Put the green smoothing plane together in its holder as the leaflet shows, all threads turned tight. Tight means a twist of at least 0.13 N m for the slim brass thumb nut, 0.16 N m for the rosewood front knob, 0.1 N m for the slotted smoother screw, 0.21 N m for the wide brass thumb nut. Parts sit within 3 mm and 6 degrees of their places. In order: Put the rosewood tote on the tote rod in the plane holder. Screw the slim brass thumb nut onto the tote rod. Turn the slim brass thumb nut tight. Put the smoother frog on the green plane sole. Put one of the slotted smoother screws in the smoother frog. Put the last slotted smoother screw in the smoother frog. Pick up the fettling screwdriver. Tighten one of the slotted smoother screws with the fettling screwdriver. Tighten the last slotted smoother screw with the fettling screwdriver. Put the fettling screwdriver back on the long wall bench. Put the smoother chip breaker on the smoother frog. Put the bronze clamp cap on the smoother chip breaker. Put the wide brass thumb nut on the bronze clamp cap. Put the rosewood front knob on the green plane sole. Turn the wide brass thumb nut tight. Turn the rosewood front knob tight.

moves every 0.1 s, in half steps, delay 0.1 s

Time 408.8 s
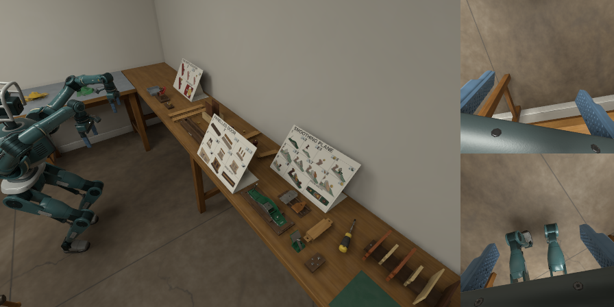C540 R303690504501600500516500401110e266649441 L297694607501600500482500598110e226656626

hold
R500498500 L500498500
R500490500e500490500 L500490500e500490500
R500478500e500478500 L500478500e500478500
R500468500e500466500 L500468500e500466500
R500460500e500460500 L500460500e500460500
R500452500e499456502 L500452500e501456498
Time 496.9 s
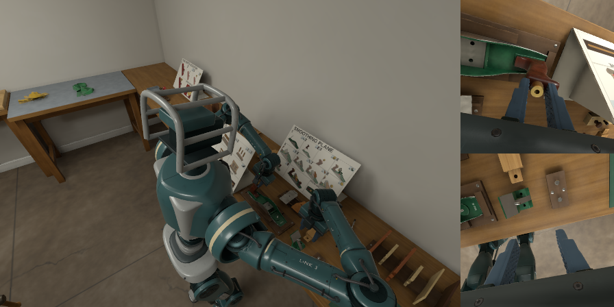C540 R576696365500600500555500416050e572632291 L534713445482595525432469566023e498631482

L500500500520394473500
L500500500520394473500
L500500500521394471500
L500500500521394471500
L500498500521394471500e502488494
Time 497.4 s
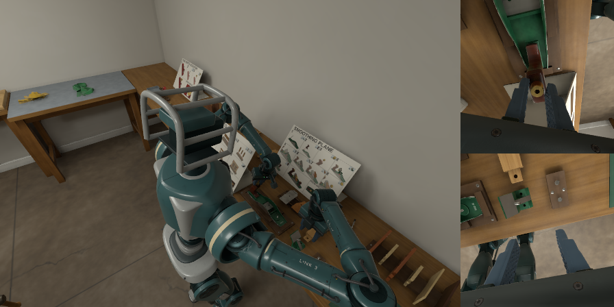C540 R575696365500600500555500416050e572632291 L534713445481595525405489471023e498629481

L500498500521394471500
L500500500521394471500
L500502500521394471500
L500500500521394471500
L500500500521394471500e503486492
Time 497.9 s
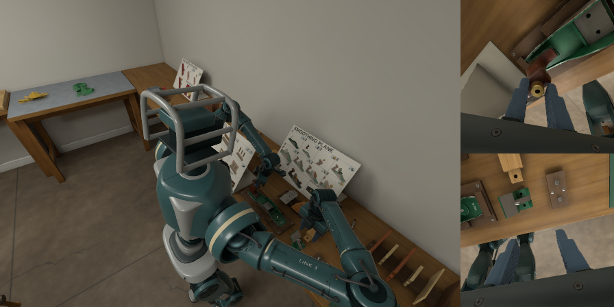C540 R575696365500600500555500416050e572632291 L534713445482595525485523404023e499627480

L500500500521394471500
L500500500520394473500
L500500500520394473500
L500500500521394471500
L500500500521394471500e503482491
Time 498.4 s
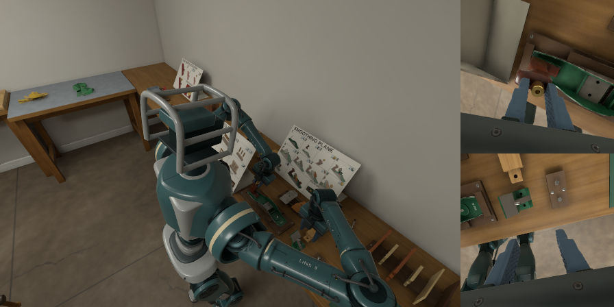C540 R575696365500600500555500416050e572632291 L534713445481595525571531436023e499624479

L500500500521394471500
L500500500520402475500
L498500499512438485500
hold
L500500500
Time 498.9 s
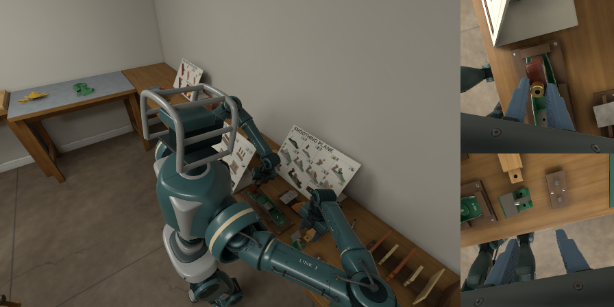C540 R575696364500600500555500416050e572632291 L534713445481595525597514518023e500621477

hold
L500500500500500500492
hold
L500500500500500500492
hold
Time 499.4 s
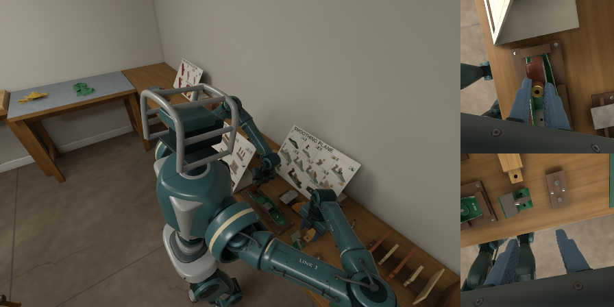C540 R576696365500600500555500416050e572632291 L534713445481595525597514520017e500621477

L500500500499508502500
L500500500492544512493
L500500500484584522500
L500500500480602527500
L500500500479606529500
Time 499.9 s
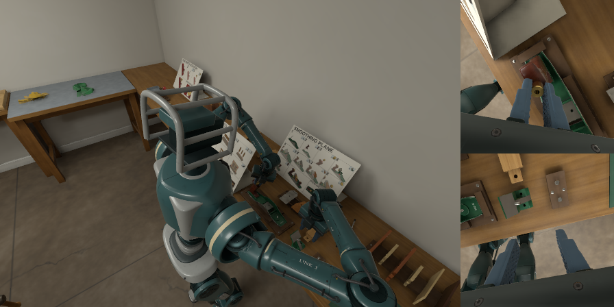C540 R575696365500600500555500416050e572632291 L534713445482595526594524476016e500622478

L498500499479606529500
L498500499479606529500
L498500499479606529500e499506502
L498500499479606529500
L498500499479604529500
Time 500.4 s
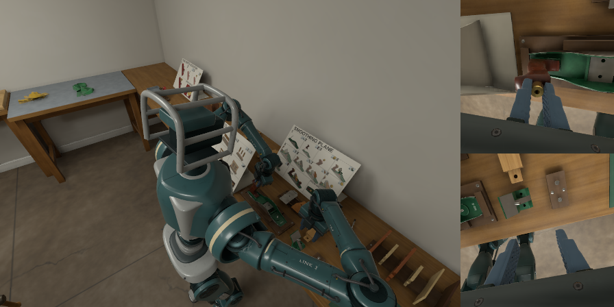C540 R576696365500600500555500416050e572632291 L534713445482595526521529407016e499625479

L498500499478604531500
L500500500478606531500
L500500500479606529500
L500500500477606528500e496504505
L499500502477606528500
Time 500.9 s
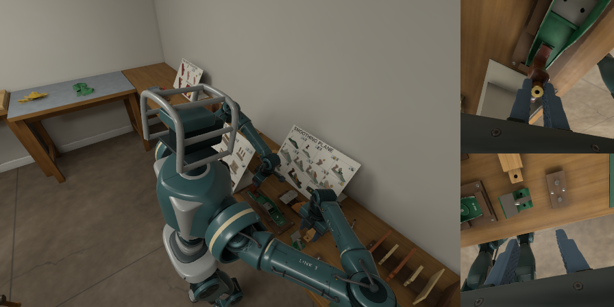C540 R575696365500600500555500416050e572632291 L534713445482595526427505432016e499628481

L499500502479606529500
L499498502479606529500
L499500502479604529500
L500500500481604529500
L500500500481606529500e499502502
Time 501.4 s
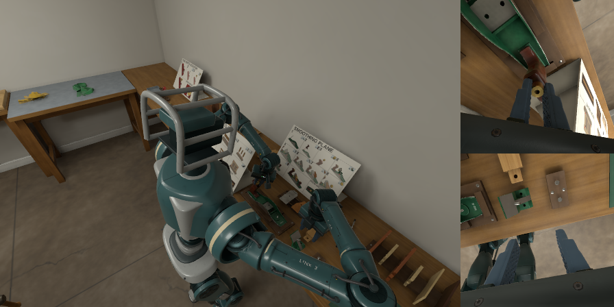C540 R575696364500600500555500416050e572632291 L534713445482595525407475526016e498630482

L500500500479606529500
L500500500479606529500
L500500500479606529500
L500500500479606529500e500500500
L500500500479606529500
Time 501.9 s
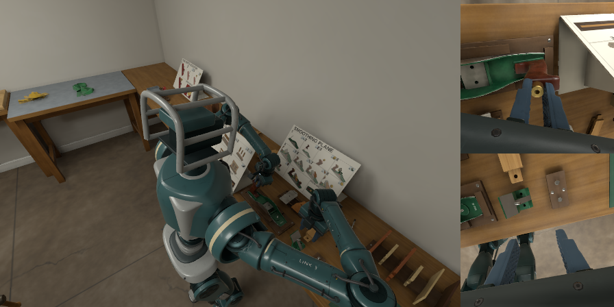C540 R575696365500600500555500416050e572632291 L534713445482595525481471594016e498632483

L500500500479606529500
L500500500480598527500
L500500500488560517500
L500500500495522507500
hold
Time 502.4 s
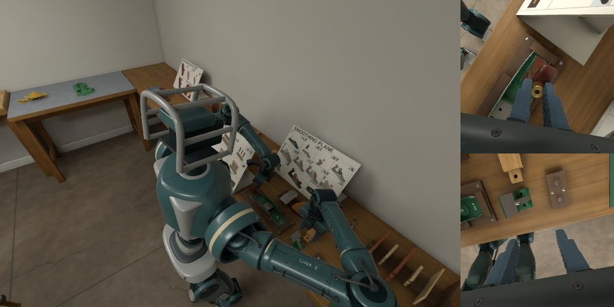C540 R575696365500600500555500416050e572632291 L534713445482595525557489581016e497633483

hold
L500500500500498500510
L500500500500498500507
hold
hold
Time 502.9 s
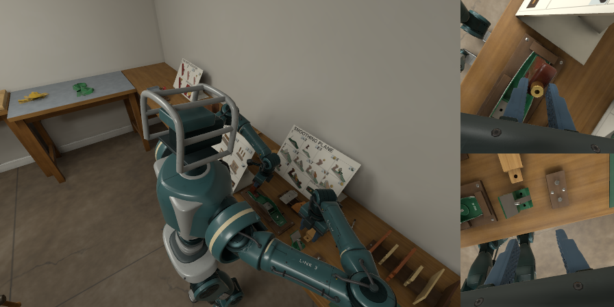C540 R575696365500600500555500416050e572632291 L534713445482595525557489581023e497633483

L500500500501494498500
L500500500508456488500
L500500500516416478500
L500500500520398473500e501492498
L500500500521394471500
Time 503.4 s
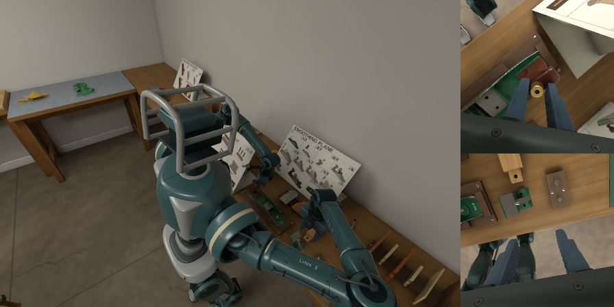C540 R575696365500600500555500416050e572632291 L534713445481595525517478596023e497633483

L500500500521394471500
L500500500521394471500e501490496
L500500500521394471500
L500498500521394471500
L500500500521394471500
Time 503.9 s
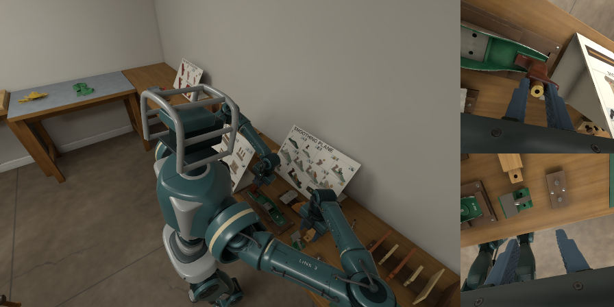C540 R575696364500600500555500416050e572632291 L534713445482595526418471549023e498631482

L500500500521394471500
L500500500521394471500e501490496
L500500500519394471500
L500500500519394471500
L500500500520394473500
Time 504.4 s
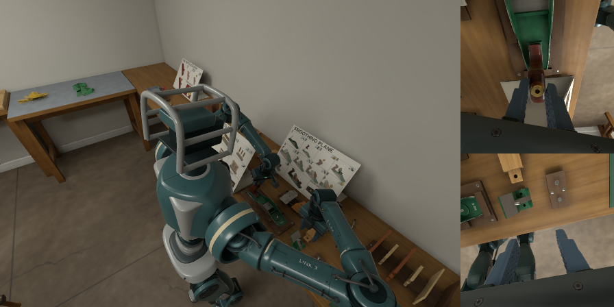C540 R575696364500600500555500416050e572632291 L534713445482595525413496451023e498629481

L500500500520394473500
L500500500521394471500e502486494
L500500500521394471500
L500500500521394471500
L500500500521394471500
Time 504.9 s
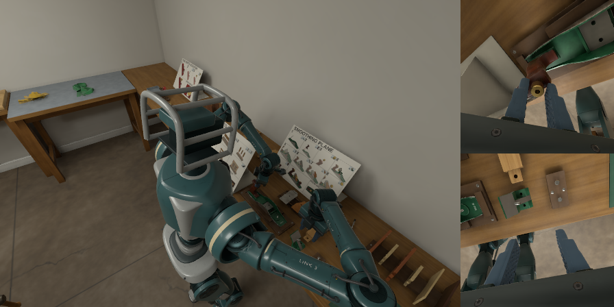C540 R575696364500600500555500416050e572632291 L534713445482595525486523404023e498627480

L500500500520394473500
L500500500520394473500e503486492
L500500500521394471500
L498500499523394472500
L498500499520394473500
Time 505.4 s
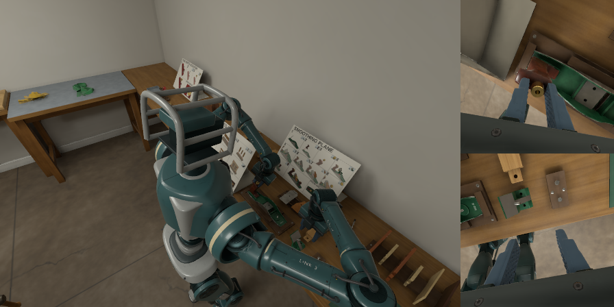C540 R575696364500600500555500416050e572632291 L534713445482595525578529445023e499624479

L500500500521394471500
L502500501520402473500
L500500500512440485500
L500500500504478495500
L500500500
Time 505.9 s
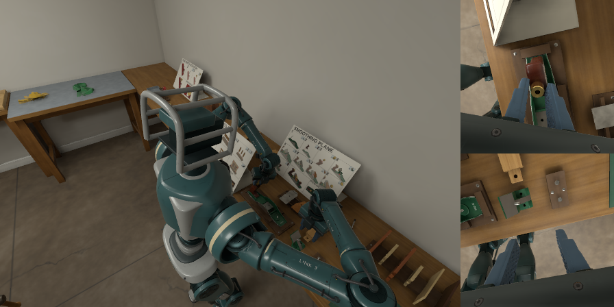C540 R575696364500600500555500416050e572632291 L534713445481595525597514520023e500622477

hold
L500500500500502500492
hold
hold
L500500500500500500493
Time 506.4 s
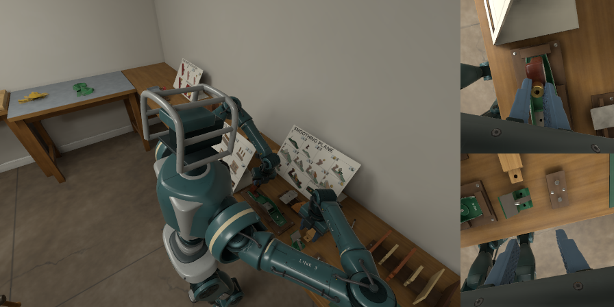C540 R576696365500600500555500416050e572632291 L534713445482595526597513520017e500622477

hold
L500500500500500500493
L500500500497506501500
L500500500492544512500
L500500500483584524500e499506504
L500500500479602529500
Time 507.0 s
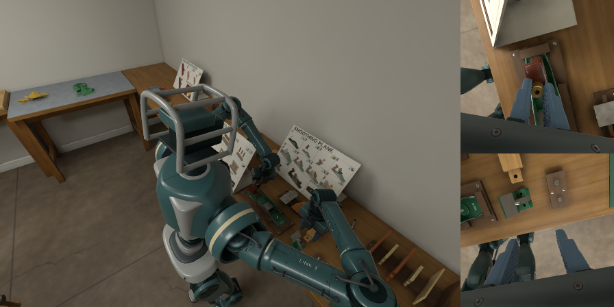C540 R575696365500600500555500416050e572632291 L534713445482595526598517506016e499622478

L498500499479606529500
L498500499479606529500
L498500499479606529500
L498500499479606529500
L498500499479606529500e499506504
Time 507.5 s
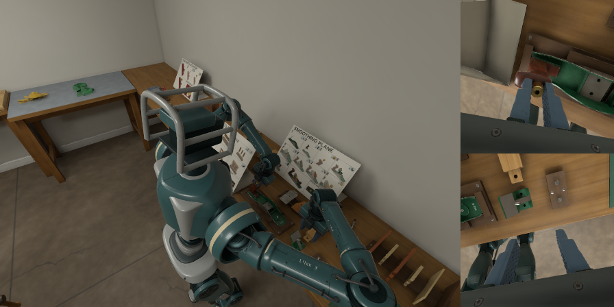C540 R576696365500600500555500416050e572632291 L534713445482595526551531420016e499625479

L498498499479606529500
L498498499479606529500
L498498499478606531500
L497498501478606531500
L499498502479606529500
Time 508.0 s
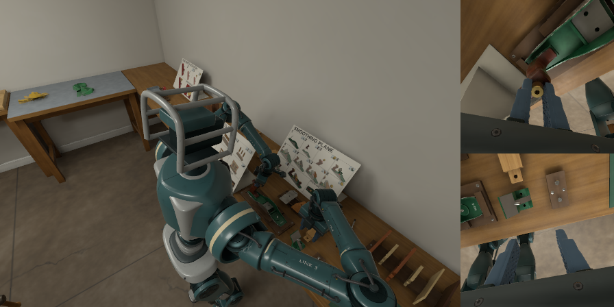C540 R576696365500600500555500416050e572632291 L534713445482595526451514414016e499628481

L499498502479606529500e500500500
L499498502479606529500
L499498502479606529500
L499498502479606529500
L499498502479606529500
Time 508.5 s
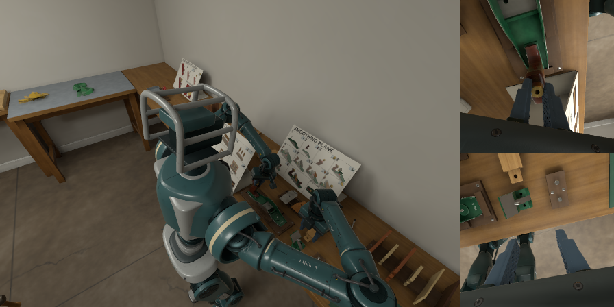C540 R576696364500600500555500416050e572632291 L534713445482595525402482496016e498630482

L499498502479606529500
L499498502479606529500
L499498502481606529500e500500500
L500498500479606529500
L502498501479606529500
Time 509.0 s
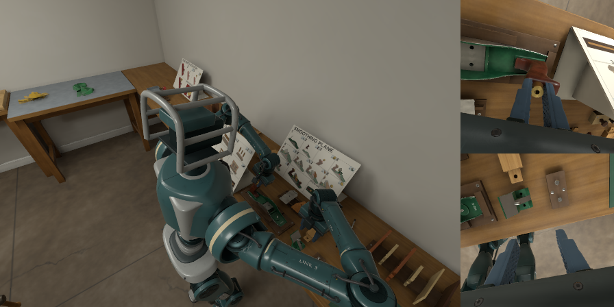C540 R576696365500600500555500416050e572632291 L534713445482595525453469583016e498632482

L502500501480606527500
L500500500480606527500
L500500500480598525500e500500500
L500500500488562517500
hold
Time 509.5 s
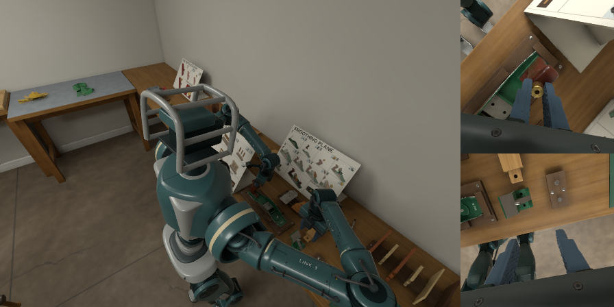C540 R576696365500600500555500416050e572632291 L534713445482595525550487586016e497633483

hold
L500500500500500500500
L500500500500500500510
L500500500500500500507
hold
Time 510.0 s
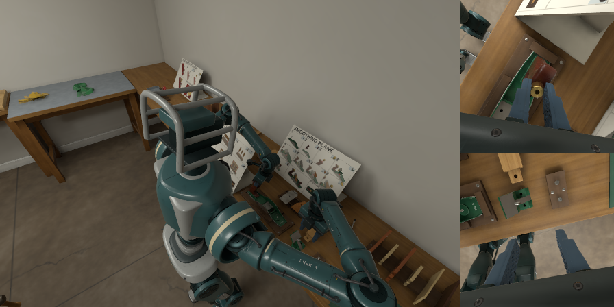C540 R575696365500600500555500416050e572632291 L534713445482595525558490581022e497633483

hold
L500500500501492498500
L500500500508456488500
L500500500516416478500
L500500500520398473500
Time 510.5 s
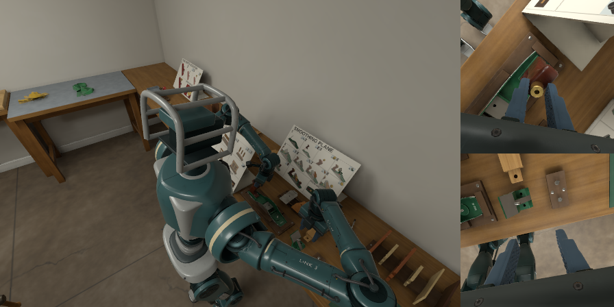C540 R575696365500600500555500416050e572632291 L534713445482595525537483591023e497633483

L500500500521394471500e501494498
L500500500521394471500
L500500500520394473500
L500500500521394471500e501488496
L500500500521394471500
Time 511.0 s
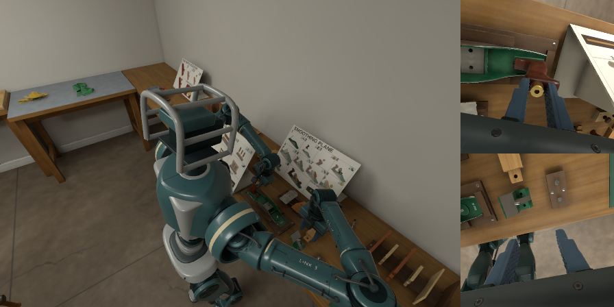C540 R575696365500600500555500416050e572632291 L534713445481595525440468573023e498632482

L501498498521394471500
L500500500521394471500
L500500500521394471500
L500500500519394471500
L500500500519394471500e502488494
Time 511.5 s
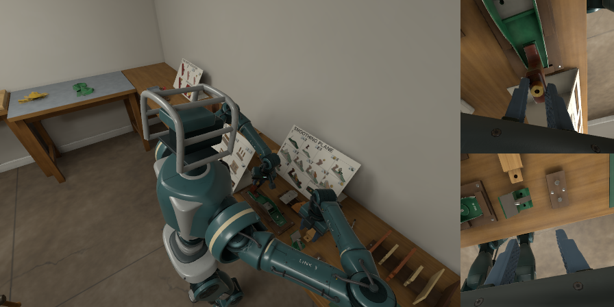C540 R575696365500600500555500416050e572632291 L534713445482595526403486481023e498630482

L500500500521394471500
L500498500521394471500
L500500500520394473500
L500500500520394473500
L500500500521394471500
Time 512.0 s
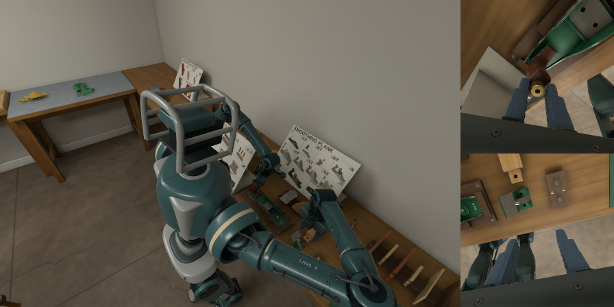C540 R575696365500600500555500416050e572632291 L534713445481595525465517408023e498628481

L500500500521394471500
L500500500521394471500e503486492
L500500500521394471500
L500500500520394473500
L500500500520394473500
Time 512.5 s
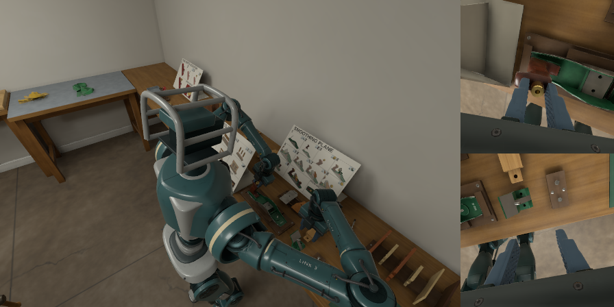C540 R575696364500600500555500416050e572632291 L534713445482595525563531429023e499625479

L500500500521394471500
L500500500521394471500e503484491
L500500500520402475500
L500500500512440485500
L500500500504478495500
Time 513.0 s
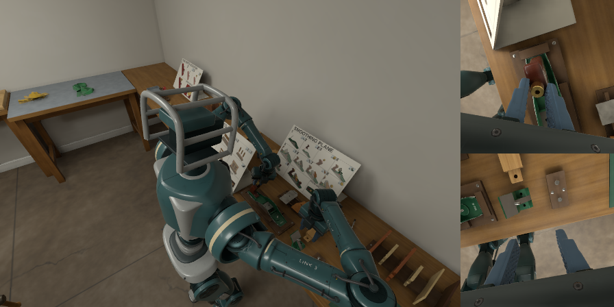C540 R575696364500600500555500416050e572632291 L534713445482595525598515515023e499622477

hold
hold
L500500500500502500492
hold
L500500500500500500492
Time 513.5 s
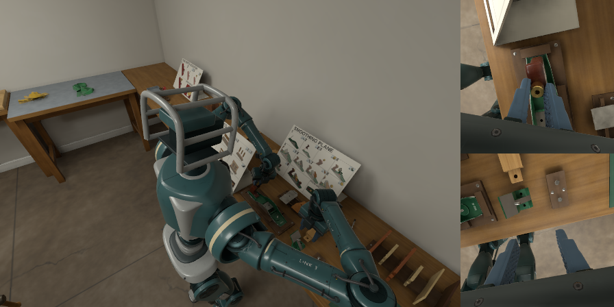C540 R575696365500600500555500416050e572632291 L534713445482595525597514519017e500622477

hold
L498500499499508502500
L500500500492546512493
L500500500483588524500
L498500499478608531500
L498500499477612530500
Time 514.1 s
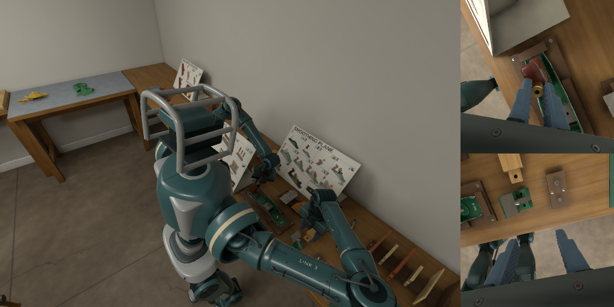C540 R575696365500600500555500416050e572632291 L534713445482595526596522484016e499623478

L498500499477612530500
L498500499478612531500e499506504
L498500499478612531500
L498500499478612531500
L498500499478612531500
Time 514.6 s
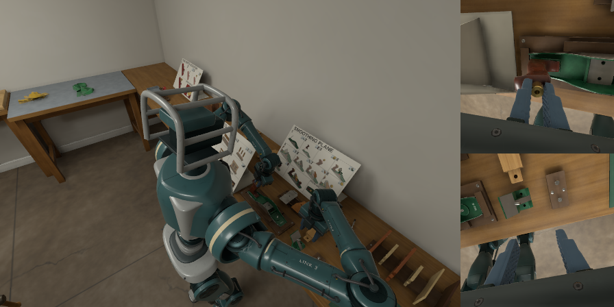C540 R576696365500600500555500416050e572632291 L534713445482595525524529407016e499626480

L498500499478612531500
L497500501478612531500
L497500501478610531500e499506502
L497500501478610531500
L499500502478612532500
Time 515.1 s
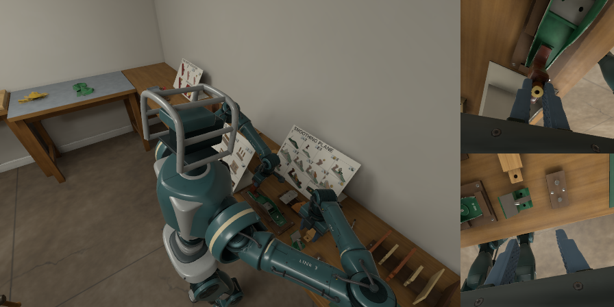C540 R576696364500600500555500416050e572632291 L534713445482595526425504434016e498629481

L499500502478612532500
L500500500477612530500
L500500500477612530500e500502500
L498500499478612531500
L498500499478614531500
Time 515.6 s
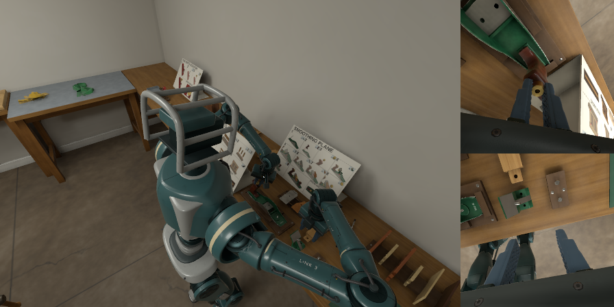C540 R576696365500600500555500416050e572632291 L534713445482595525410474534015e498631482

L498500499478614531500
L499500502478614531500
L500500500479608529500
L500500500483586524500
L500500500488564517500e500498500
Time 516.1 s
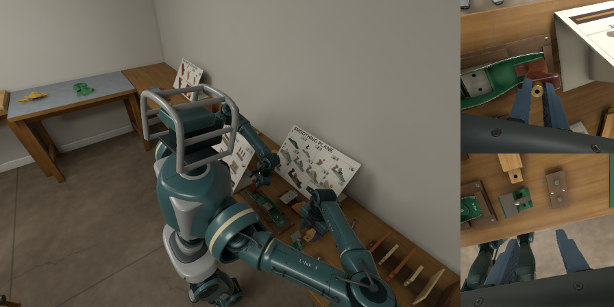C540 R576696365500600500555500416050e572632291 L534713445482595525502475597017e497633483

L500500500491552514500
L500500500491550514500
L500500500491550514500
L500500500492546512500
L500500500494528506500
